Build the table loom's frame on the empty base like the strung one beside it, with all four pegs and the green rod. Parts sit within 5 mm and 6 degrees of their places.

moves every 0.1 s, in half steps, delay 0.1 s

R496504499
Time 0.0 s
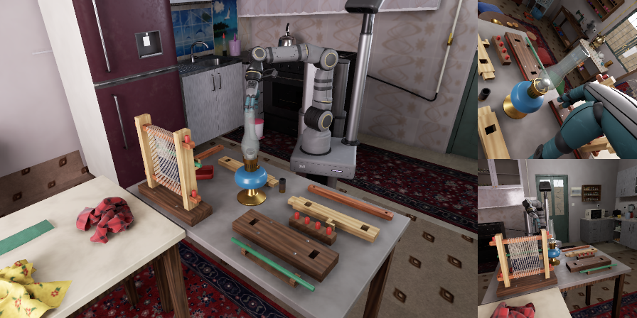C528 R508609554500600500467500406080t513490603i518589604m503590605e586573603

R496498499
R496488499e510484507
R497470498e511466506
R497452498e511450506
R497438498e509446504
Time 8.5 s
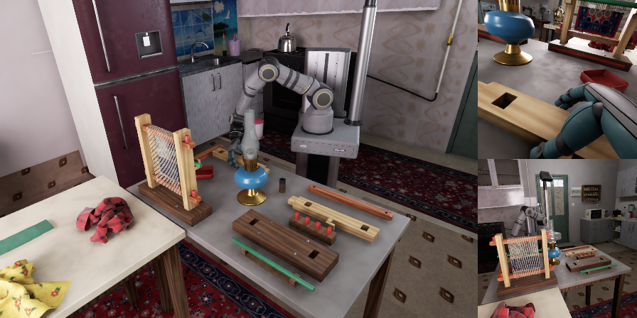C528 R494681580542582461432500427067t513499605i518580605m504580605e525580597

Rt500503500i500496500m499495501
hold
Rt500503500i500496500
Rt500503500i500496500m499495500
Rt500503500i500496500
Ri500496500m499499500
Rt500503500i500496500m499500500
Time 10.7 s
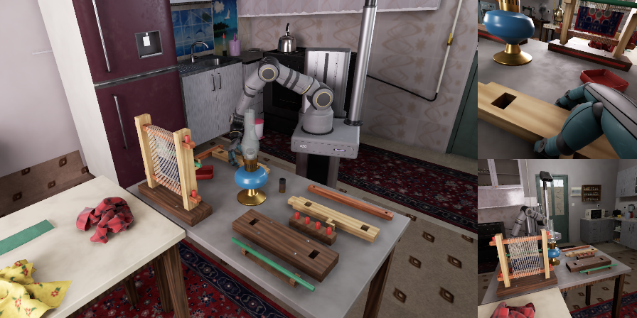C528 R494681580542582461432500427045t512508605i518564605m504567604e525580597

R497454499
R497440499
R497436499
R497438499
R497450499
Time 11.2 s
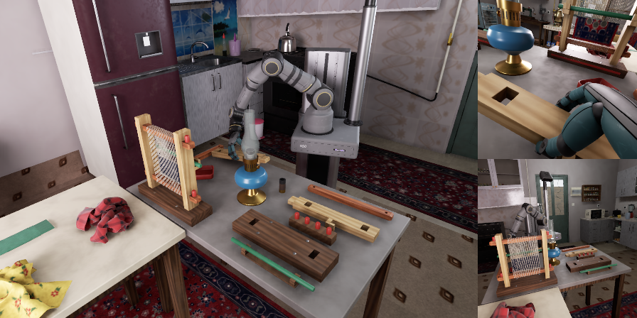C528 R494671580542582461432500427044t511508605i516564605m504567604e530573596

R495460498500498500500
R497476497
R496488500
hold
hold
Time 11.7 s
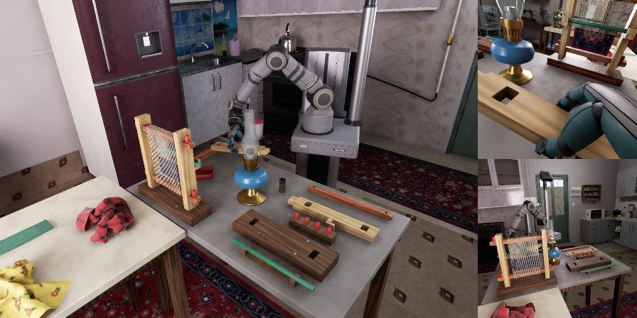C528 R494663580542582461432500426044t511508605i516564605m504567604e534568596

R497502499
hold
R497500497t505528495
R486490489
R476476478
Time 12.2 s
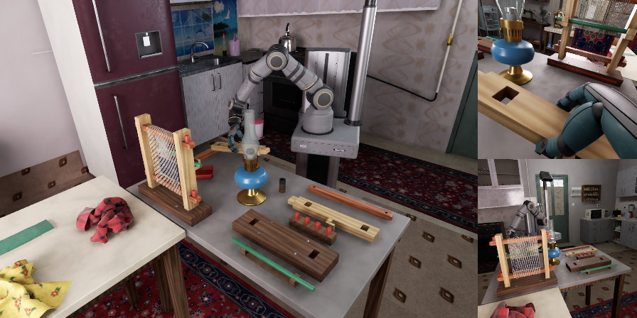C528 R494663580542582461432500426044t511508605i516564605m504567604e534568596

R467464467
R465460463
R468466469
R474474477
R484486485
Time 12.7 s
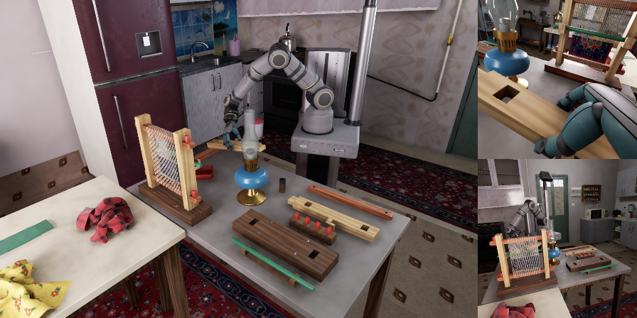C528 R489656574542582461432500426045t512508605i516564605m504567604e536566594

hold
hold
hold
hold
B502506496
B504516488
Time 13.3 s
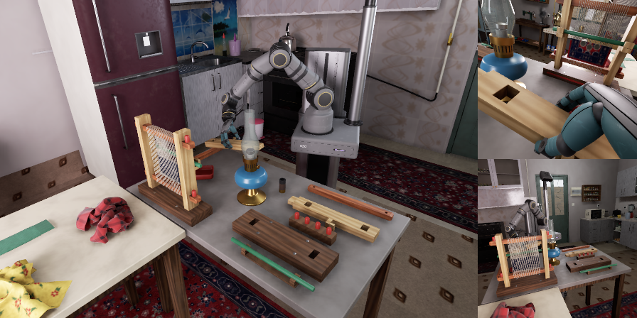C528 R487654573542582461432500426045t512508605i516564605m504567604e536566593

B508528479
B511539470
R497502499 B515549463
B518557456
B520563452
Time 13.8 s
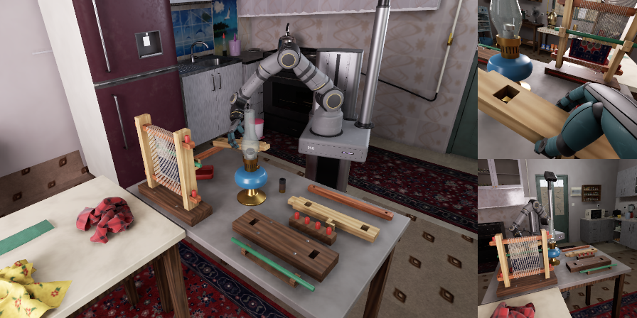C528 R496654572539582458427500432045t512508605i516564605m504567604e547566588

B521567449
B522569447
B522568447
B522566448
B520562452
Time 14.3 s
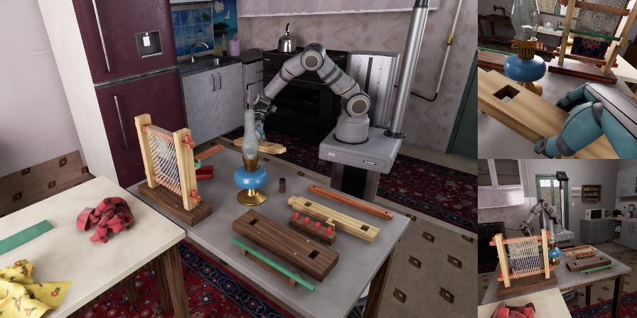C528 R517654566531582452416500446045t512508605i516564605m504567604e571565574

Rt502528494i501473492 B516555457
B513547464
B510537472
B508526480
Rt506528495i498474492m499499500 B504514489
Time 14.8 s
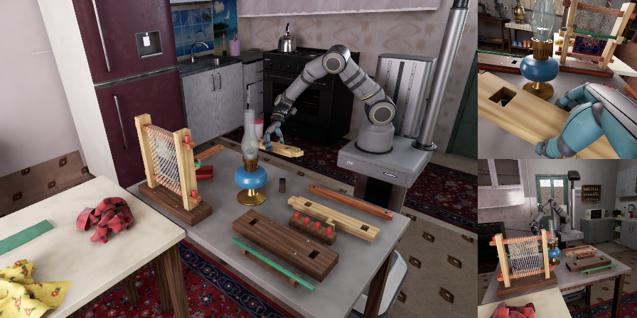C528 R533654560524582448409500458044t510508604i519564606m504567604e587565560

hold
hold
hold
hold
R501498496
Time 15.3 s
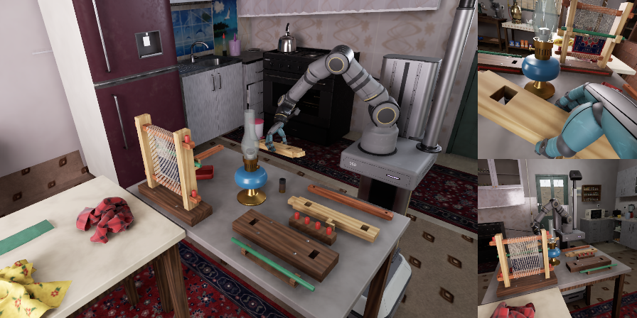C528 R535654559523582448409500460045t511508605i518564605m503567605e589565558

R502488483506498502500
R504472466510496506500
R507452444518494510500
R510438426522490514500
R513422404529488518500
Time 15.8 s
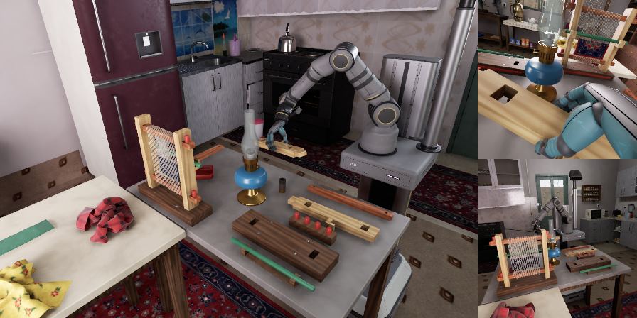C528 R535650555522585452409499458045t511508605i518564605m503567605e593561554

R516410389534486522500
R519402378537486525500t506529495m501499500
R522400375536484526500
R522400375537484527500
R522402375539484529500
